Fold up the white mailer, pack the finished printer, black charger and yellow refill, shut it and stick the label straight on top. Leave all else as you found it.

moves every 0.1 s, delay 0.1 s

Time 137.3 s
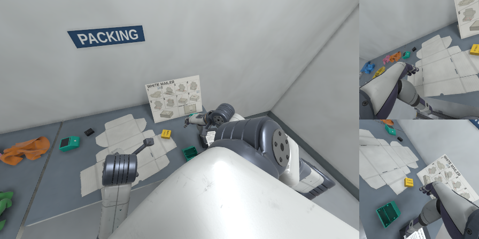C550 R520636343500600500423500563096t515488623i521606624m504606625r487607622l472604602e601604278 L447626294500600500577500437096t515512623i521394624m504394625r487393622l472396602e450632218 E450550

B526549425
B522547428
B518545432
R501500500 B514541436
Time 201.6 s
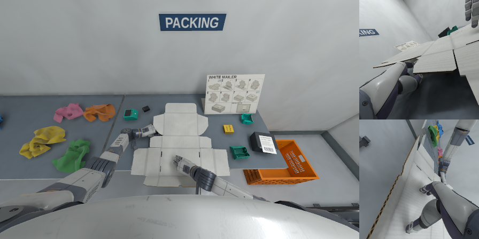C553 R509685304508585552402498518096t516488623i519604625m505607625r488606622l472604602e600625240 L464691360554581523426559468000t533422595i529390622m505460564r490462559l478463554e424622279 E500553

R504511509507485499500m499500500
R504511508505488500500i504504499
R504510506502494499500i505504499
Rt502506502i505504499
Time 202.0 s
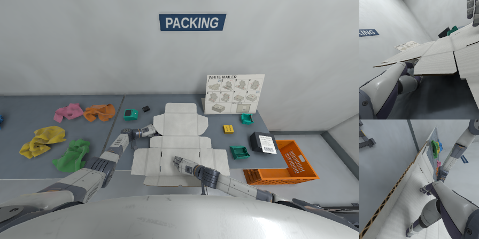C553 R509685306498580559400495503096t513483621i519606624m504607625r488606622l472604602e605622246 L464691360554581523426559468000t533422595i529389622m505460564r490462559l478463554e424622279 E500553

Ri506503499 Li499500500
Rt503507503
Rt504508503i506502500 Li499501499
R502509503t504509503 L500498502499501500500
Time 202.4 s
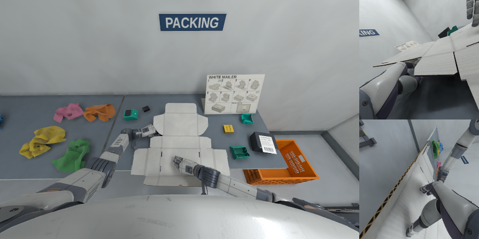C553 R509685307498580559400496503096t513484621i520607624m504607625r488606622l472604602e605622246 L464691360554581523426559468000t533422595i528390622m505460564r490462559l478463554e424622279 E500553

Rt504510503i506501500 L502484502500505500500i500499499
Ri506500500 L503469500500510501500i500500499e482497495
Rt505511504 L503460493499514501500e476496492
Rt505512504 L504458486499516500500e476495493
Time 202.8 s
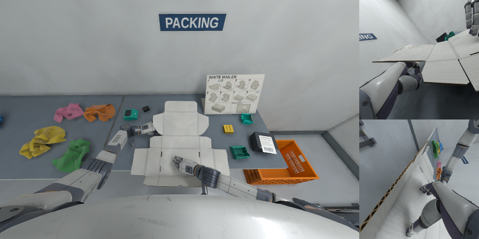C553 R509685307498580559400495503096t513484621i520608623m504607625r488606622l472604602e605622246 L465678358557581515421559480000t533422595i528392621m505460564r490462559l478463554e418621277 E500553

Rt505513504i506499501 L504463478499517500500i501499500
Rt506514504 L503470472499518501500
Ri506498501 L503478467500519503500
Rt505515504i506497501 L503485465500519504500
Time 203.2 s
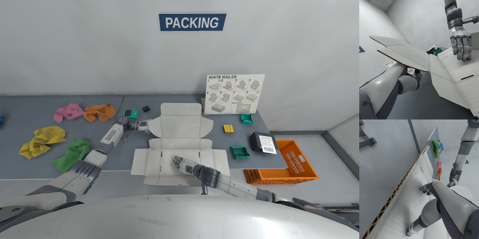C553 R509686307499581559400496503096t514485622i522609623m504607625r488606622l472604602e605622246 L467667347557582502418557498000t533422595i528392622m505460564r490462559l478463554e410620273 E500553

Rt505514504 L505493464500519505500
Rt505513504i504495502 L505499466500517507500
Rt506511503i502495502 L505506466502512511500t500500499i501499500
Ri502494502 L503511467503506515500
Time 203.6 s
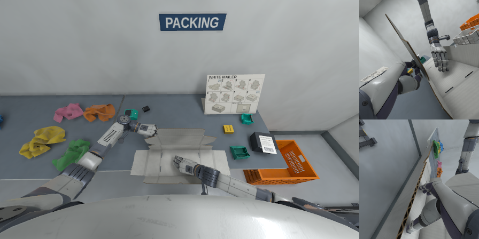C553 R509686307498580559400496503096t514490624i523608623m504607625r488606622l472604602e605622246 L469667330544590491413545519000t533422595i528390621m505460564r490462559l478463554e405619268 E500553

L502514472503501514500i502500500
Rt507509502i501494502 L501514479502498512500
Ri501494502 L500509489501497507500
Rt507508502i500493502 L499504499
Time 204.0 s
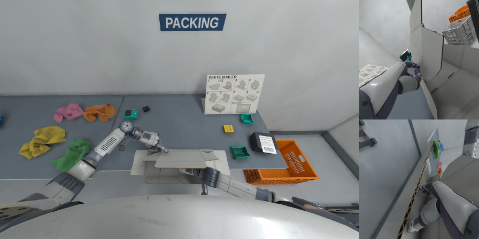C553 R509686307498580559400496502096t514490623i523607624m504607625r488606622l472604602e605622246 L469671322531595494407531518000t533422594i529389621m505460564r490462559l478463554e400619261 E500553

Rt508507502 L496502514500498499500i501501501
L493503525500497497500i501502501
Rt508506501 L487506533500494498500
Rt508505501i500493502 L482510535500492499500
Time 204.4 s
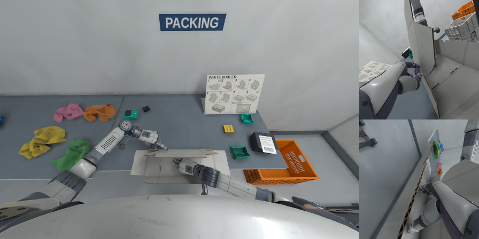C553 R509686307498580559400496502096t514489623i522606624m504607625r488606622l472604602e605622247 L466672331533594495407534513000t533422594i530390621m505460564r490462559l478463554e403619265 E500553

Rt508504501i500492502 L476516531500491500500
Rt509503501i500491503 L472522525500490500500i500502501
Rt509502500i500489503 L466523518500489502500
Ri500489503 L462519512500489503500e492496499
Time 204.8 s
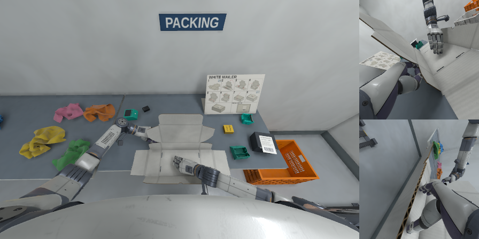C553 R509686307497580559400496501096t514488623i521604625m504607625r488606622l472604602e605622247 L454680341534594499406534500000t533422594i530391622m505460564r490462559l478463554e405618270 E500553

L462514505499490504500i499499500e488495496
Rt509503501i501491502 L468509501497493504500i499499499e489495496
Ri501491502 L481505500498496502500e493497498
Rt510503501i502491502 Le497498499
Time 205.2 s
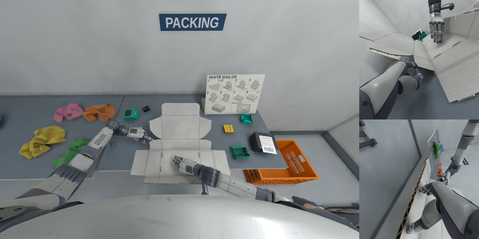C553 R509686307497580560400496501096t514488622i520601625m504607625r488606622l472604602e605622247 L441684342530595500405530489000t533422594i528391621m505460564r490462559l478463554e401616269 E500553

Ri502491502
Ri502491502 L501500500
Ri502491502
Ri502491502
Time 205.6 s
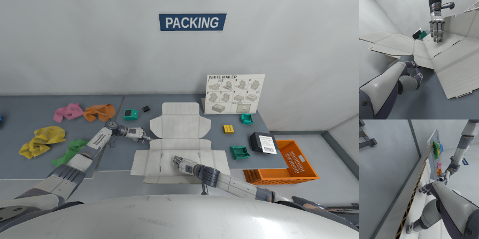C553 R509686307497580560400496501096t515488622i520600626m504607625r488606622l472604602e605622247 L441684342530595500405530489000t533422594i528391621m505460564r490462559l478463554e401616268 E500553

Rt509503500
Rt508503500
Rt509503501 L501501501
Rt504503501
Rt502504501
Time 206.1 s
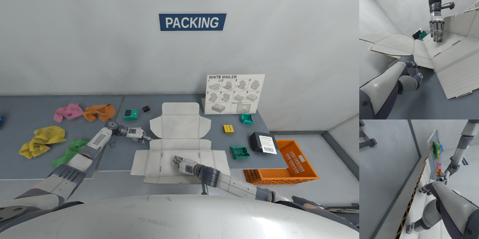C553 R509686307497580560400495501096t515488622i520599626m504607625r488606622l472604602e605622247 L441684342530595500405530489000t533422594i528391621m505460564r490462559l478463554e401616269 E500553

Rt501504500 Li501500501
Rt504504501
Rt500504501 Li501499500
Rt504503501i503492502 Li501499500
Rt501503501 Li501498499
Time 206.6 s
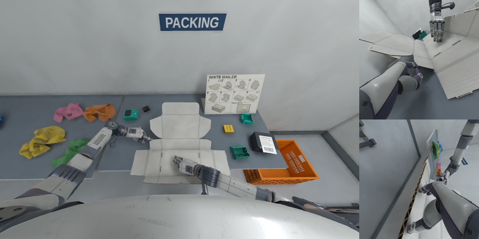C553 R509686307497580559400495502096t513489622i520600626m504607625r488606622l472604602e605622246 L441684342530595500405530489000t533422594i529390622m505460564r490462559l478463554e401616269 E500553

Rt505503501
Rt504502501
Rt506502501 Li500499499
Rt505502500i504493501
Rt503502500 Li499500500
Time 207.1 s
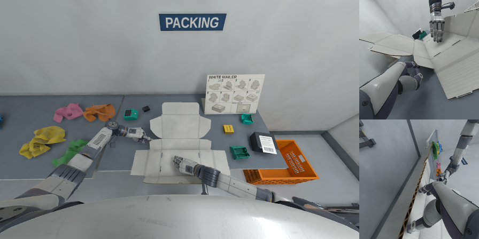C553 R509686307497580559400495502096t514489622i520599626m504607625r488606622l472604602e605622246 L441685342530595500405530489000t533422594i529389621m505460564r490462559l478463554e401616269 E500553

Rt505502500 Li499501500
Rt503502501i503491502 Li499502501
Rt504502501i503490503
hold
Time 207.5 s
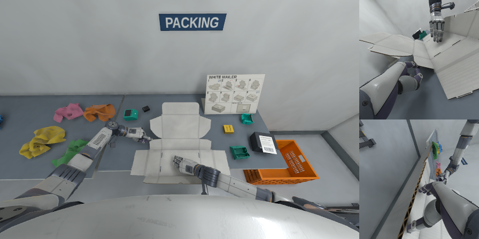C553 R509686307496580559400494502096t514490622i521599626m504607625r488606622l472604602e605622246 L441684342530595500405530489000t533422594i528390622m505460564r490462559l478463554e401616269 E500553

Ri504492502
Rt502502500i504494501 L500500501
Rt504502501i504496501 L500496494499499501500
Ri504498500 L500488479498496502500
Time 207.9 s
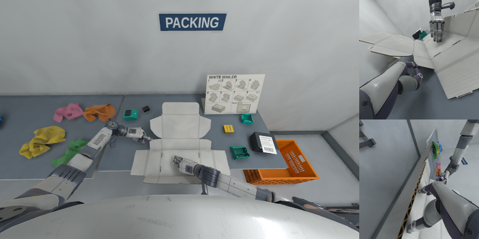C553 R509686307496580559400494502096t514489622i521597627m504607625r488606622l472604602e605622246 L441684341529596500405529488000t533422594i528391622m505460564r490462559l478463554e400616267 E500553

Rt500503501i504500500 L503482465495493501500
Rt504502501i504502499 L510481457492490499500i501499499
Rt503502500i504504499 L520485459489488497500i502499499
Rt502502500i504505498 L532490467487487496500
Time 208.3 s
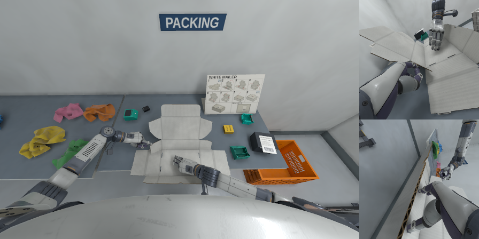C553 R509686307497580560400495502096t514490622i521598627m504607625r488606622l472604602e605622246 L446677326530595494408527472000t533422594i528391621m505460564r490462559l478463554e391615250 E500553

Rt504502500i504506498 L539495476487488495500
Rt503501500i504507498 L540499486489489495500
Rt503501501i504508498 L535502496492491496500
Ri504508497 L528504504494493496500
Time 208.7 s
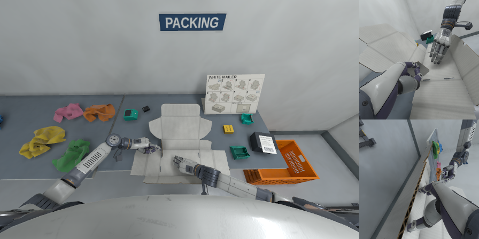C553 R509686307497580559400495502096t514492622i522603625m504607625r488606622l472604602e605622246 L461676319538591485416527454000t533422594i529391621m505460564r490462559l478463554e393618245 E500553

Rt504500500 L519505506496496497500
Rt505500500i503505498 L509504504
Rt503501500i503506498 L495500499499499500500
Rt505500501 L478497492498497499500i500499500
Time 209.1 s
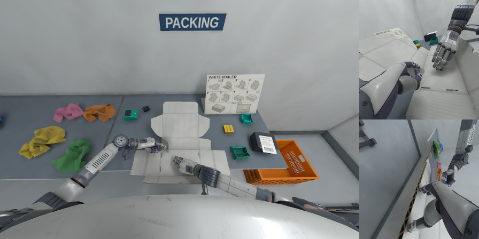C553 R509686307498580559400496502096t513492623i522606624m504607625r488606622l472604602e605622246 L464676319541590483419527449000t533422594i530390621m505460564r490462559l478463554e396620246 E500553

Rt505500500i503506498 L462494487496496498500
L452492488494496498500
Rt504500500i502502499 L454489484493496497500
Rt505500500i501501500 L465487469493495497500i499501500
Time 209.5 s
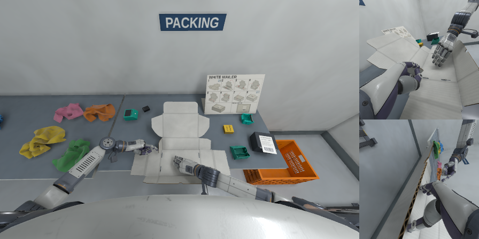C553 R509686307498580559400496502096t513491622i523609623m504607625r488606622l472604602e605622246 L448673313545587479423526442000t533422594i529389621m505460564r490462559l478463554e387613238 E500553

Rt503501500i501500500 L477488454493495497500e475472461
Rt505501500i501500500 L485491447493494496500e479471458
Rt504501500i501498500 L489496446493494496500e485473458
Rt506501501i501497501 L490502445492494496500e491475459
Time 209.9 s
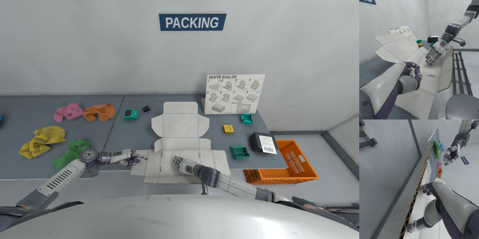C553 R509686307498581559400496502096t513491622i522609623m504607625r488606622l472604602e605622247 L441669290552581474430524432000t533422594i529390621m505460564r490462559l478463554e379601220 E500553

Ri500497501 L493510447492494496500
Ri500495502 L498520450492494496500
Rt506501500 L506530457493495497500
L513540467495496497500
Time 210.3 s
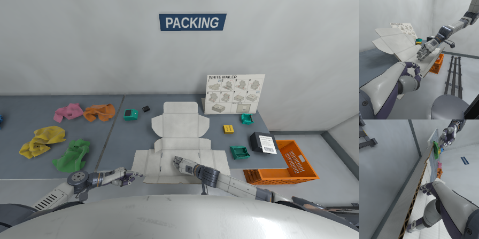C553 R509686307498580559400496502096t513490623i521608623m504607625r488606622l472604602e605622247 L441676272558576471437520425000t533422594i529390621m505460564r490462559l478463554e381598206 E500553

Ri500495501 L515533485495496497500
Rt504502501 L513509509494495496500
Rt506501501i500493502 L512487528494495496500i500501501
Rt502502501i501490504 L517480534494494495500i500500501e495504517
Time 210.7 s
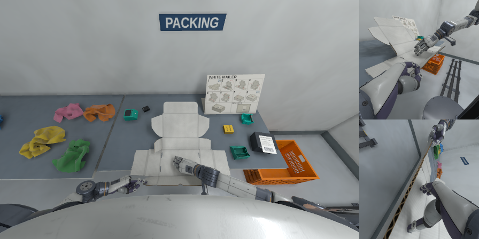C553 R509686307498581559400496502096t513490622i520607623m504607625r488606622l472604602e605622247 L446681272565570470443518420000t533422594i529390621m505460564r490462559l478463554e386605206 E500553

Rt506501500i501488504 L526481529494493494500
Rt504502500 L535486520494492493500
Rt506502500 L541492511495493493500
Rt503503501 L541497503496493494500
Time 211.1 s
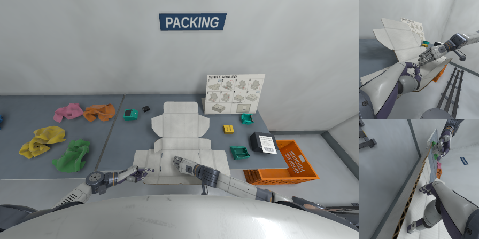C553 R509686307497580559400495501096t513490622i520603625m504607625r488606622l472604602e605622246 L460675281574561472453516413000t533422594i529390622m505460564r490462559l478463554e388609210 E500553

Rt504502501i502491502 L535501496497494495500
L528505491498495496500
Rt505502501i502491502 L519505491498497497500
Ri502491502 L509503495
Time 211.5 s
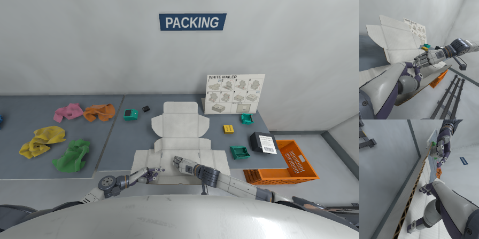C553 R509686307497580559400495501096t513490622i520602625m504607625r488606622l472604602e605622247 L473676279579555475460515409000t533422594i529390622m505460564r490462559l478463554e395613207 E500553

Ri502490502 L502501500
Ri503490503
Rt505502501i503489503
Ri503490502
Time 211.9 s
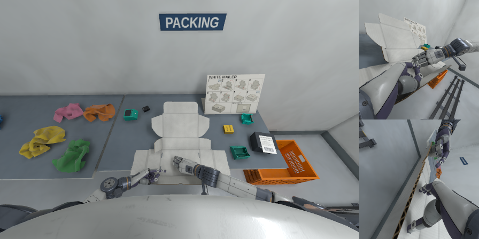C553 R509686307497580559400495501096t514490622i520600626m504607625r488606622l472604602e605622246 L473676279579555475461515409000t533422594i529390622m505460564r490462559l478463554e395614206 E500553

Ri503491502
Rt503502500i503492501
Rt500503500i503493501
Rt504502500
Ri503490503 L496499501499499499500
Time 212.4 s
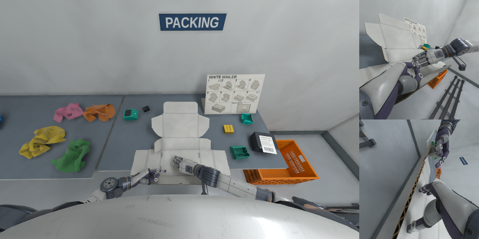C553 R509686307496580559400494502096t514490622i521601625m504607625r488606622l472604602e605622246 L473676279579555475461515409000t533422594i529390622m505460564r490462559l478463554e395614206 E500553

Ri502488503 L483496504497498496500
Rt503502501i502490502 L470496504495496492500e496495497
Rt500502501i503492502 L461500497494493488500e500495490
Rt504502501i503493501 L461506487493491486500
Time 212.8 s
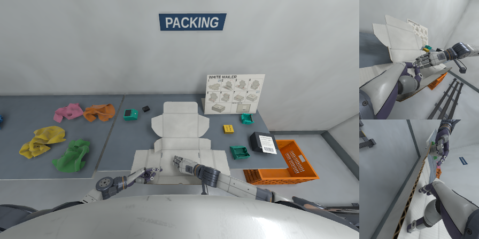C553 R509686307496580559400494501096t514490622i521600626m504607625r488606622l472604602e605622246 L465674280585548476466514407000t533422594i529390622m505460564r490462559l478463554e395612204 E500553

Rt500502500 L468513481493490485500
Rt505502501 L476520479493490485500
Rt501502501i503492502 L485528481494490485500
Rt505501501 L491534485495490485500
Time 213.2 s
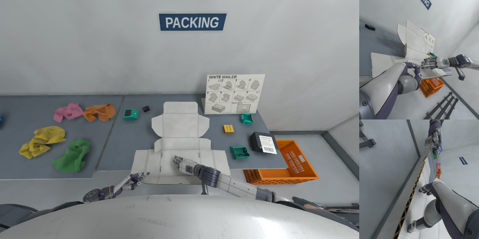C553 R509686307496580559400494502096t514490622i521600625m504607625r488606622l472604602e605622246 L452681271596523487485510402000t533422594i529390622m505460564r490462559l478463554e403616200 E500553

L498535490496491485500
Rt500502500 L502534496497491486500
Rt505502500i503492502 L506529505498493489500i500499499e532526533
L507523513498496493500i500498499e524521534
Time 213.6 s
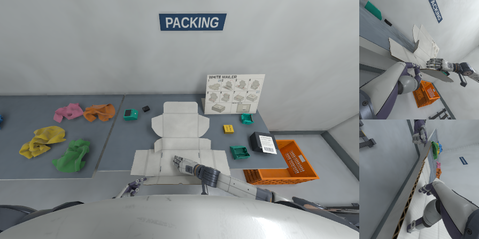C553 R509686307497580559400494502096t514490622i521600626m504607625r488606622l472604602e605622246 L452693269600504499498508400000t533422594i529389622m505460564r490462559l478463554e416627210 E500553

L507513522i500499499e513513528
L505500524499500500500i499502500e502504512
Rt504501501 L503480518
L504465510500501501500
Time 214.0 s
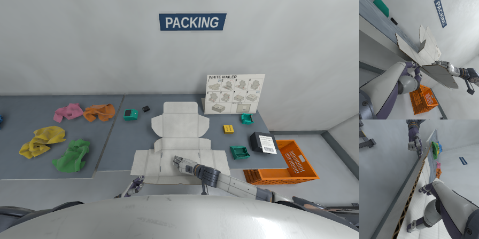C553 R509686307496580559400494501096t514490622i521600626m504607625r488606622l472604602e605622246 L454695277600500501501507400000t533422594i529390621m505460564r490462559l478463554e418629215 E500553

Ri503493501 L511459506503502502500i502501501
Rt501502500i505494501 L519462508507505505500i506502501
Rt498502500 L525470510510509508500i511503502
Rt502501500i512493503m501499500 L527477512513512511500i514504502
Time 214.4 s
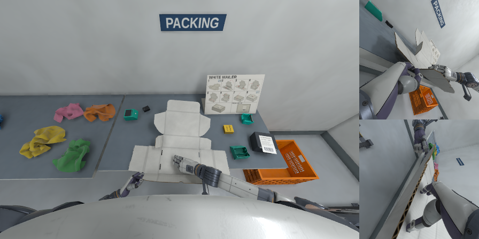C553 R509683308493579561400490501096t516491623i512599625m502608625r488606622l472604602e607621247 L457683281600505498497508400000t533422594i517388620m505460564r490462559l478463554e415624205 E500553

Rt500498501i515495503 L527485512514514512500i516504502e488498509
Rt497496500i516496502 L528490512514516512500t499502504i517505502
Rt498497500i517501501 L530493513514518512500i518505502
R502502503500500500500t500501500i518504500m500496500r500498500l500498502 L502501503500500500500t499503508i519505502
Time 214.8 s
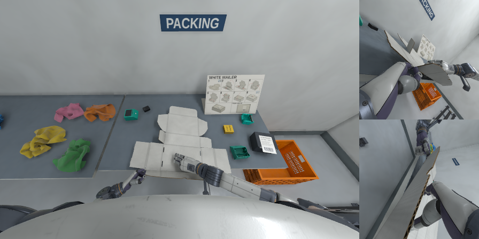C553 R510680310491577563401487502092t514489623i512585627m504606625r488606622l472604602e608621246 L463681284596523486481520404000t533419586i518391622m505460564r490462559l478463554e411624209 E500553

R502503503499500500500t501502501i519508500r500497500l500498501 Lt499504510i520503501
Ri518506499l500498501 Lt499504508i514501500
Ri511502499 L502495501503504502500t500501502i510500499
Lt501499500
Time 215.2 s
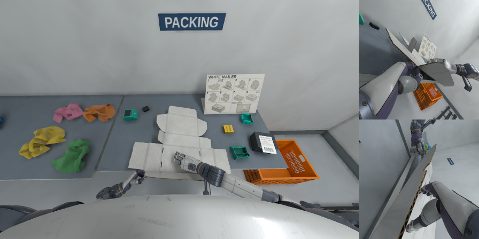C553 R508678310487576563402482502092t515491624i524593627m504603625r488604622l472602603e607620244 L460681283598518491488515402000t532423596i529397624m505460564r490462559l478463554e411623206 E500553

Ri509502500 Lt501499498i509497498
Li509496498
Li509495497
Ri508506498 L500502497502499496500i509494497
